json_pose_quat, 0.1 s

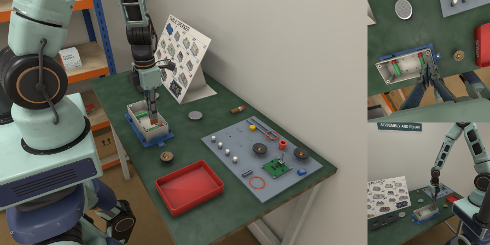R 305 168 112, 0 -4 -100, 8 -100 4, 0. Base. Camera 119 -537 635, 31 72 -62, 91 -42 -3
{"arm": {"position": [0.305, 0.168, 0.112], "rotation": [0.019, 0.999, 0.039, 0.001], "gripper": 0.000}, "base": [0.000, 0.000, 0.000]}

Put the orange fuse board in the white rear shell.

{"arm": {"position": [0.306, 0.169, 0.102]}}
